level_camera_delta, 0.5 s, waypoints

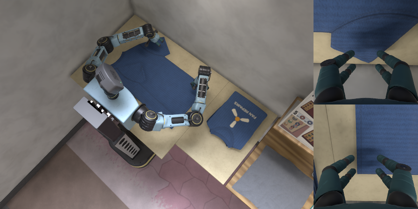R 140 1628 678, -9 99 -11, -76 0 65, 49, tips 18 -33 132, 19 33 131, -19 32 131, -19 -32 131. L -149 1626 1077, 20 95 23, -76 0 65, 48, tips 19 32 131, 19 -32 131, -19 -32 131, -19 32 131. Base. Camera 1700, -9 94 33, 100 9 0

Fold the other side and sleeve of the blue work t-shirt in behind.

R514543519490500508501i500500500m500500500r500500500 L540544561507500494498t500500500i500502500m500501500r500499500 B500500500
